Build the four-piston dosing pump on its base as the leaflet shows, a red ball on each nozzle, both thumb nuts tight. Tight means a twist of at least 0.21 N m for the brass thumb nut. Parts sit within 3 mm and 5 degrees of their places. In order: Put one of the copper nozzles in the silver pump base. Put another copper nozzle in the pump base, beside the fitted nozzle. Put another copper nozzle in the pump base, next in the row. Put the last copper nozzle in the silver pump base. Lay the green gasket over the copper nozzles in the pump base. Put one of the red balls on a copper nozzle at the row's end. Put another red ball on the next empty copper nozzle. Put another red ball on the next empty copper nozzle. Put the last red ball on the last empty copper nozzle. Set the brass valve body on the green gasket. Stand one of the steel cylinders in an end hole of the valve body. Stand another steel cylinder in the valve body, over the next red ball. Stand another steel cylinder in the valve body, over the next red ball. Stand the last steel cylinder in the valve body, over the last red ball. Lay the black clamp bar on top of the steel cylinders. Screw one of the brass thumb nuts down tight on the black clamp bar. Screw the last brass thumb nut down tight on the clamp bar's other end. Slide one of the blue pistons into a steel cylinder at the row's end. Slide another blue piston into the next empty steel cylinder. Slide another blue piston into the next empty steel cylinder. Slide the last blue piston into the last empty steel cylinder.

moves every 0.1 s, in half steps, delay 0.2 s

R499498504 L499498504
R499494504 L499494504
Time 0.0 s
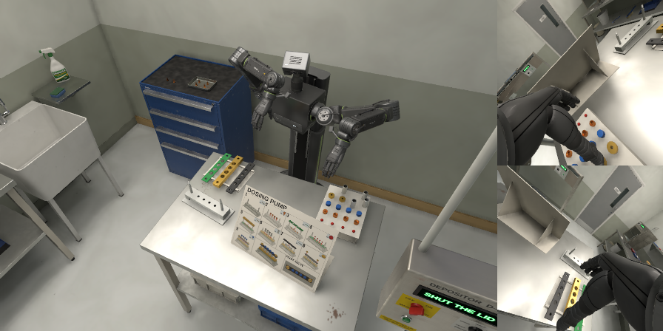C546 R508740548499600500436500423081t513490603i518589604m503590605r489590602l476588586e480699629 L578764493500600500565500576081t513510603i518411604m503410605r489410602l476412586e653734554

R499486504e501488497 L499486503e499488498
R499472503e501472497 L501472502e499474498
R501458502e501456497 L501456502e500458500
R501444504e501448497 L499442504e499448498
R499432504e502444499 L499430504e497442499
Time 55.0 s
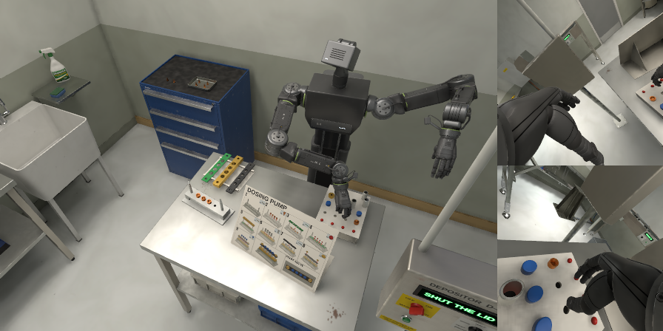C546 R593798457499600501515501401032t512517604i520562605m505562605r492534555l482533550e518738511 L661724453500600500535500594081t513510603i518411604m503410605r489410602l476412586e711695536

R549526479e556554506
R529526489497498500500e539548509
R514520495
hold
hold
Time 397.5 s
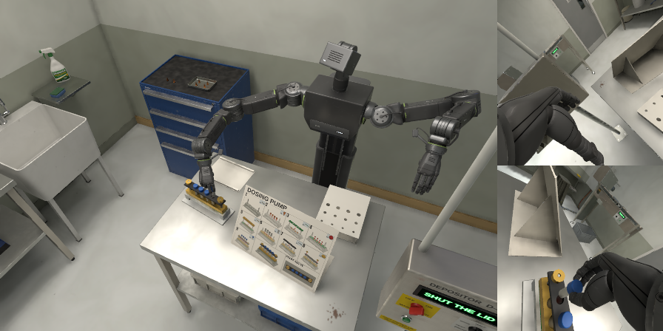C546 R444778483500600500514500401016t512525604i520555605m505553605r491536547l482535543e470736572 L640724436500600500550500586081t513510603i518411604m503410605r489410602l476412586e704695508

hold
hold
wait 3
R504498501
hold
hold
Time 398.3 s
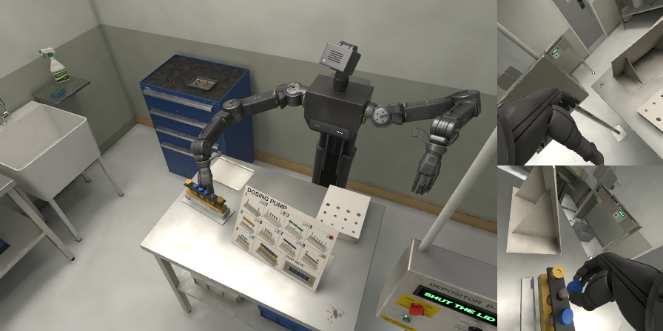C546 R443780483500600500513500401016t512525604i520555605m505553605r491536547l482535543e471737572 L640724436500600500550500586081t513510603i518411604m503410605r489410602l476412586e704695508

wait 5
R500498506
R499500507503500500500
R497502506
R500506503
R500506503
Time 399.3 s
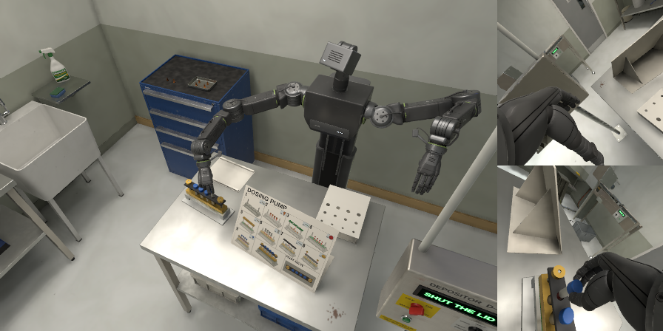C546 R443780483500600501513501401016t512525604i520555605m505553605r491536547l482535543e471737572 L640724436500600500550500586081t513510603i518411604m503410605r489410602l476412586e704695508

R501508501
R500508503
R501512501
R501514501
R501514501
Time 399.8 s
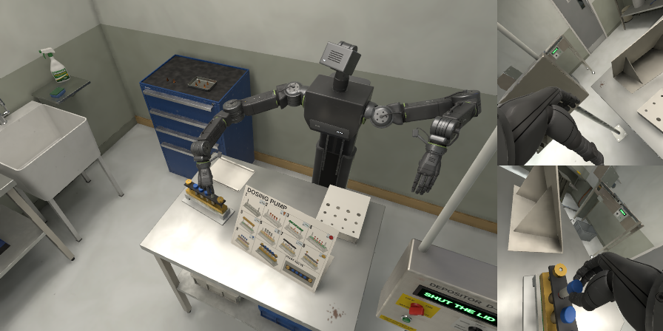C546 R443782483500600502513502401016t512525604i520555605m505553605r491536547l482535543e471738571 L640724436500600500550500586081t513510603i518411604m503410605r489410602l476412586e704695508

hold
hold
hold
R503500503
hold
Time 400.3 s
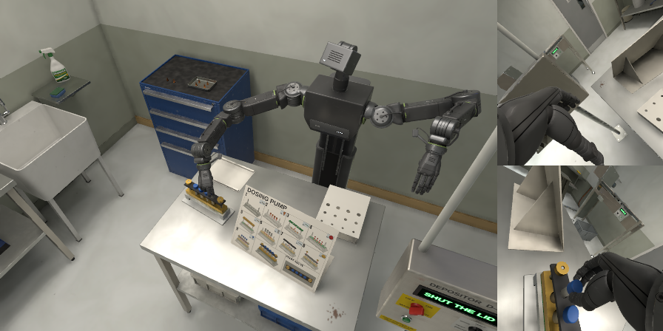C546 R443784483500600502513502401016t512525604i520555605m505553605r491536547l482535543e471739571 L640724436500600500550500586081t513510603i518411604m503410605r489410602l476412586e704695508

hold
R500506503
R500512503
R500522503
R501530501
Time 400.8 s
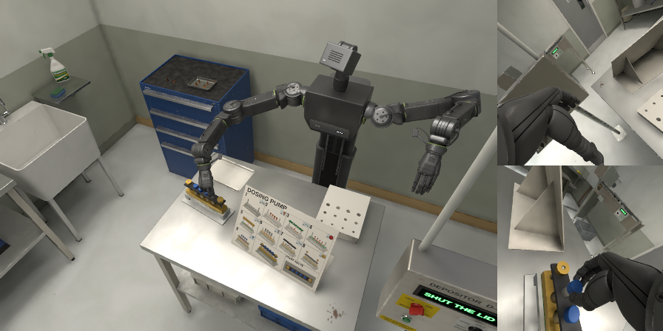C546 R443785483500600502513502401016t512525604i520555605m505553605r491536547l482535543e471739571 L640724436500600500550500586081t513510603i518411604m503410605r489410602l476412586e704695508

R501530501
R501526501t501512496i499494498m500494497
R500514503t500504499i500498499m500498499
Rt500499500i500501500m500501500
Rt500499500i500501500m500502500
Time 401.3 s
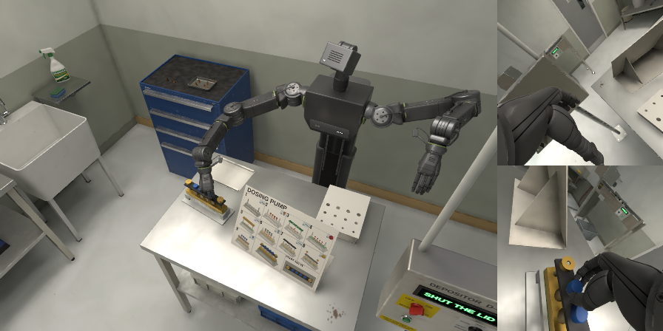C546 R443791483500600502513502401016t512525604i520555605m505553605r491536547l482535543e472741571 L640724436500600500550500586081t513510603i518411604m503410605r489410602l476412586e704695508

Rt500498500i500502500m500502500
Rt500498500i500503500m500502500
Rt500494500i500506500m500506500r500499501l500500501
Rt501494500i500506500m500507500r500500503l500499503
Ri500503500r500499504l500499502
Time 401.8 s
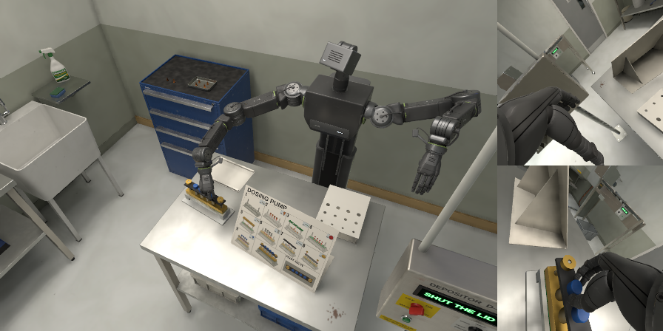C546 R442791483500600502513502401022t512522604i520558605m505556605r491536547l482535543e472742571 L640724436500600500550500586081t513510603i518411604m503410605r489410602l476412586e704695508

Ri500501500l501499504
Rt500499500r500498504l500500503
Rr500499504
Rr500499503l500500501
Rl500500501
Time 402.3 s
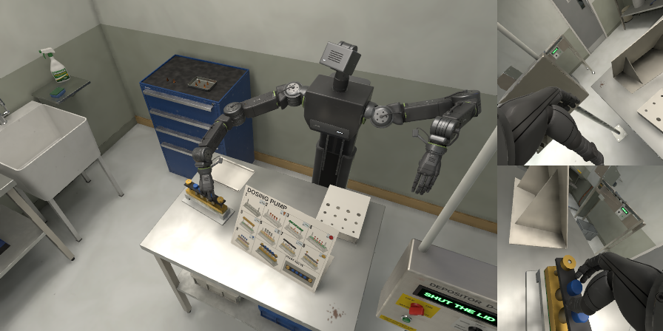C546 R442791483500600502513502401033t513516604i520562605m505563605r491534552l482534548e472742571 L640724436500600500550500586081t513510603i518411604m503410605r489410602l476412586e704695508

Rr500500501
Rr500500501
hold
R501496501
R501488501
R503472503
R503450503
R510432507e492468512
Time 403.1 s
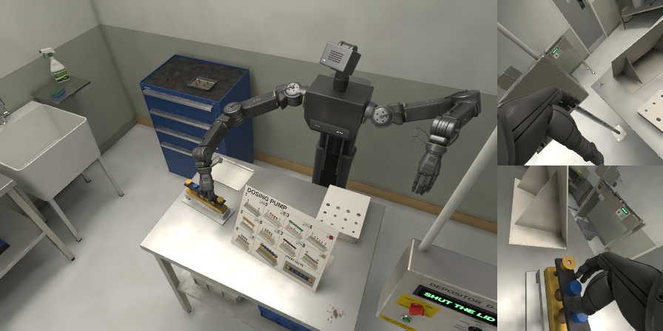C546 R443791483500600502513502401034t513516604i520562605m505563605r491534555l481534549e472741571 L640724436500600500550500586081t513510603i518411604m503410605r489410602l476412586e704695508

R524418515
R549418530
R579424545
R598436557
R603444560
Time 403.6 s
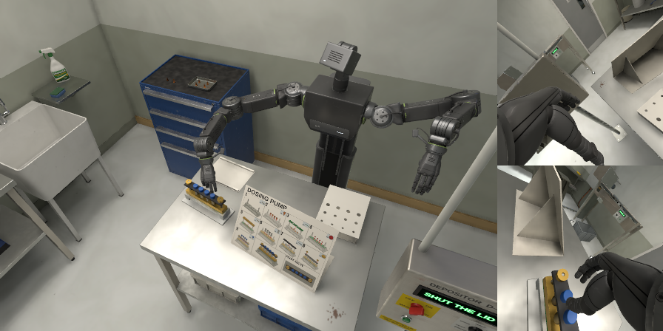C546 R447776486500600501513501401034t513516604i520562605m505563605r491534555l481534549e470736576 L640724436500600500550500586081t513510603i518411604m503410605r489410602l476412586e704695508

R596452556
R583462546
R563472535
R544480526
R527486518
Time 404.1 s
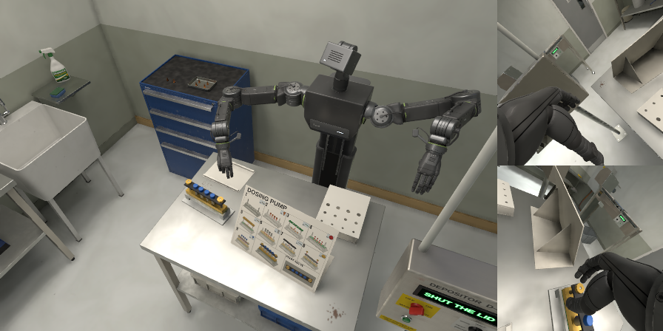C546 R465766496499600501513501401034t513516604i520562605m505563605r491534555l481534549e469731591 L640724436500600500550500586081t513510603i518411604m503410605r489410602l476412586e704695508

hold
hold
hold
R501500501
hold
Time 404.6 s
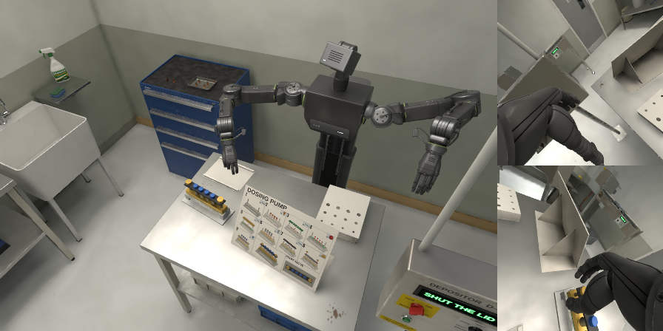C546 R471764499500600501513501401034t513516604i520562605m505563605r491534555l481534549e470730595 L640724436500600500550500586081t513510603i518411604m503410605r489410602l476412586e704695508

hold
hold
hold
hold
hold
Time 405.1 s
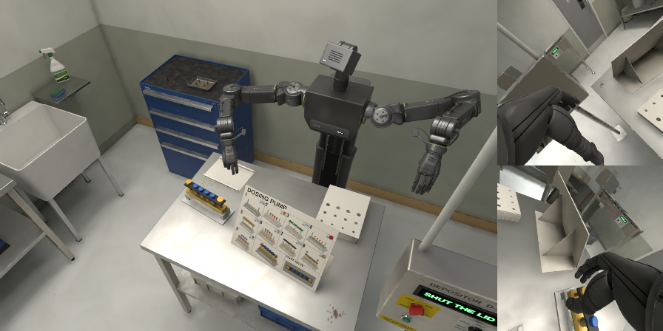C546 R471764499500600501513501401034t513516604i520562605m505563605r491534555l481534549e470730595 L640724436500600500550500586081t513510603i518411604m503410605r489410602l476412586e704695508

hold
hold
hold
hold
hold
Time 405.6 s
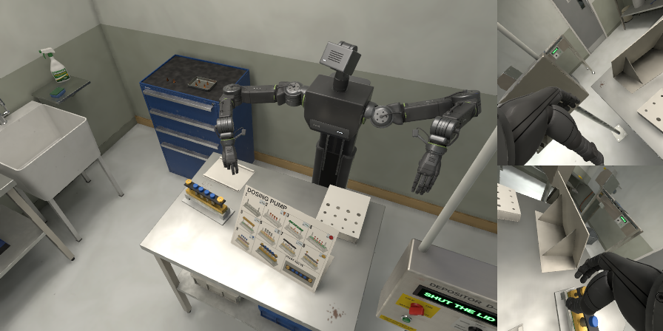C546 R471764499500600501513501401034t513516604i520562605m505563605r491534555l481534549e470730595 L640724436500600500550500586081t513510603i518411604m503410605r489410602l476412586e704695508

done
